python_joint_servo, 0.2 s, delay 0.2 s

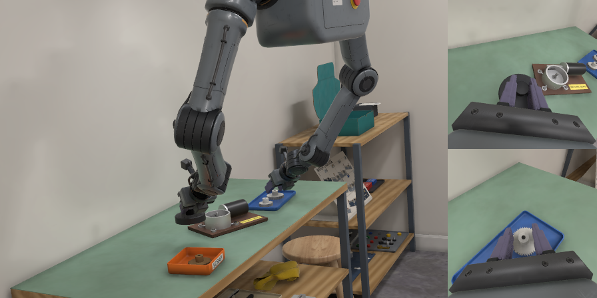R joints 4 35 -53 58 35 -22 -109, 448 -461 41, 73 -39 -57, -47 -88 0, 40. L joints 4 31 -66 88 22 -14 -150, 413 63 120, 73 -43 -53, -51 -86 0, 26. Torso joints 678. Base. Camera -770 1451 614, 59 -79 -18, -81 -58 -10
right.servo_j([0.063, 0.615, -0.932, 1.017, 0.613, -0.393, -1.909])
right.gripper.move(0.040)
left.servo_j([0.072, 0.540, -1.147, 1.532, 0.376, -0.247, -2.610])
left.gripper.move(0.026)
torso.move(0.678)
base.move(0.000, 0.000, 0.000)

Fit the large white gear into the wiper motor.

right.servo_j([0.075, 0.590, -0.935, 0.966, 0.609, -0.370, -1.900])
left.gripper.move(0.000)
